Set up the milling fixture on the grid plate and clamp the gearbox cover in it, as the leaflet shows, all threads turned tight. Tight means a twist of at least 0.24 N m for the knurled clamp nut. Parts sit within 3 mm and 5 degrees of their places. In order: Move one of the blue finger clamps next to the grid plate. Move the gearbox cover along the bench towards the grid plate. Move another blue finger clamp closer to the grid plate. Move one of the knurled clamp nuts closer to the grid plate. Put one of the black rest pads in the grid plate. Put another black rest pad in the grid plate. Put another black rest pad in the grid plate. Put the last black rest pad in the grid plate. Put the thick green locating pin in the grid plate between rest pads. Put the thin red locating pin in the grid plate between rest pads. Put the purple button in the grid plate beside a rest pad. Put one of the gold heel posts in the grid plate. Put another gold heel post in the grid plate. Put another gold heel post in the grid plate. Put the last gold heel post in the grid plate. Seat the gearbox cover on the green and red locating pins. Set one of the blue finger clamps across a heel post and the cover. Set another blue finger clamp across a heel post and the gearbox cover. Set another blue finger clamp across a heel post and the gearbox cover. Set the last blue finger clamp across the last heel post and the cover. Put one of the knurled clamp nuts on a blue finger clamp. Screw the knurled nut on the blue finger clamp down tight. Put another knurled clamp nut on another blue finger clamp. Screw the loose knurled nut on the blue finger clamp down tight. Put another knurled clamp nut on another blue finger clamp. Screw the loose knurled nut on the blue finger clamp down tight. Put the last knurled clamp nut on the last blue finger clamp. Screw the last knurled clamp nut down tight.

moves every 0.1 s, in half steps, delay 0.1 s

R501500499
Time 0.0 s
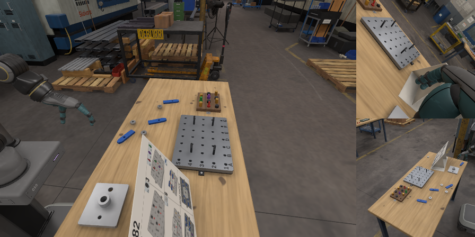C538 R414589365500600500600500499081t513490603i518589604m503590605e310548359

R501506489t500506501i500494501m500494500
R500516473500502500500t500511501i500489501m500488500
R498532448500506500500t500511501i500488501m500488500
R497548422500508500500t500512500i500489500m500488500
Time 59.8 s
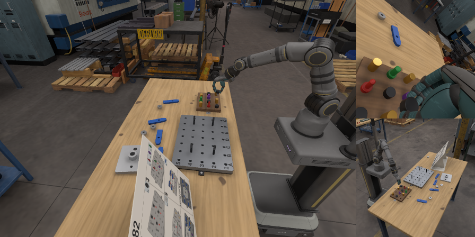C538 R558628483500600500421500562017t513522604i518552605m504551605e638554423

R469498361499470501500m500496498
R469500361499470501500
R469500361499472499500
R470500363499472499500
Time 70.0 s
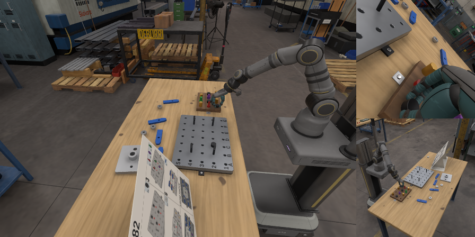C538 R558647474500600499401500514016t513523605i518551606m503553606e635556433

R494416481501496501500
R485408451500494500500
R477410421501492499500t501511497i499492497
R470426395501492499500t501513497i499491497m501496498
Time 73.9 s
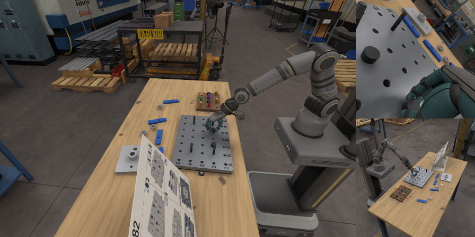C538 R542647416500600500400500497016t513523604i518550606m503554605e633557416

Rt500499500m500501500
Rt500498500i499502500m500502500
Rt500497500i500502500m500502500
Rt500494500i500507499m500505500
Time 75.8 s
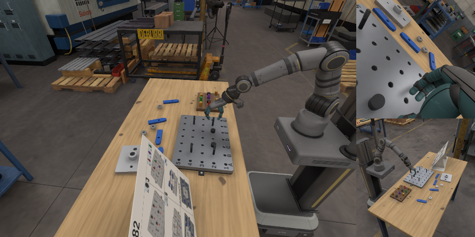C538 R543633428500600500401500517034t512516604i518563605m503562605e639554412

R511480641500548500500
R510484642500546500500
R510490642501546499500
R510494642501546499500
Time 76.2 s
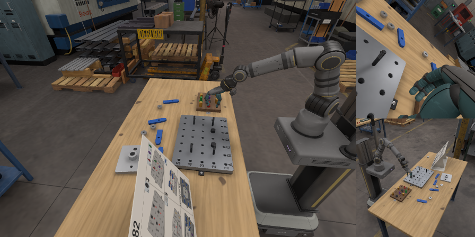C538 R545628450500600500410500543034t512516604i518563605m503562605e637554414

R509506641501548499500
R509520638500548500500
R508548622501546501500
R508572604501544501500
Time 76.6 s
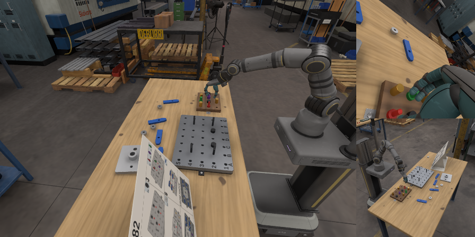C538 R546629474501600500425501566034t512516604i518563605m503562605e629559417

R505584571501538501500
R504582543500532500500
R501568518500522500500e460544488
R501554507500514500500
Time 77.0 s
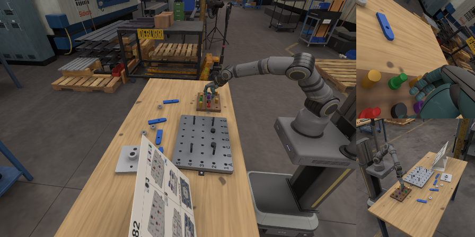C538 R547641488500600500442500582034t512516604i518563605m503562605e619567419

R501532501
hold
R500504500
hold
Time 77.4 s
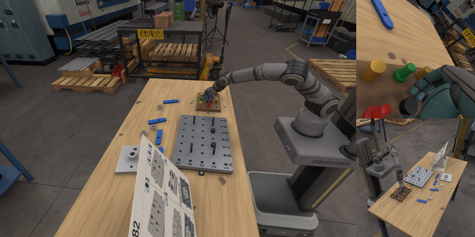C538 R547648489500600500447500585034t512516604i518563605m503562605e616572418

hold
Rt500505500i500495500m500495500
hold
Ri500495500m500495500
Rt500504500i500495500m500494500
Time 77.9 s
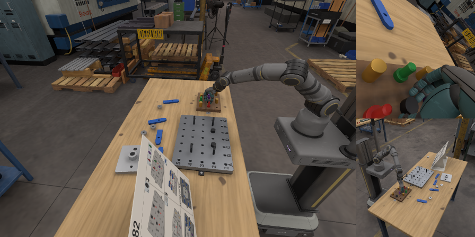C538 R547648489500600500447500585028t512519604i518559605m503559605e615572418

Rt500504500i500495500m500494500
Rt500504500i500495500m500494500
Rt500499500i500497500m500494500
Rt500503499i500498499m500499499
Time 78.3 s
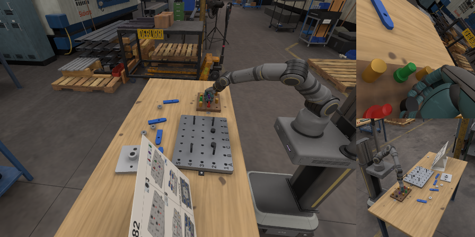C538 R547648489500600500447500585019t512522605i518554606m503553606e616572418

Rt501509498i500496498m501499498
Rt501514497i500494498m501498498
R500490500t501513497
R500474500i499493498m500495498
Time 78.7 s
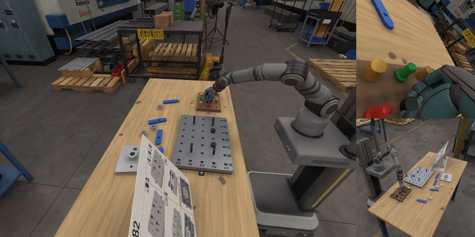C538 R547648489500600500447500585017t513523604i518553605m504553605e616572418

R499450496500496500500i499492498
R496430490500488500500
R490420471500478500500
R479418441500470500500
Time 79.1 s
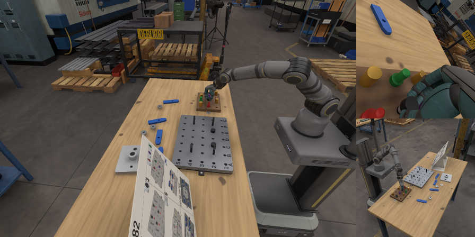C538 R547642488500600500445500584017t513523604i518553605m503553605e618569417

R466432409500466500500
R457452387500462500500
R455476376500462500500
R454492372500462500500
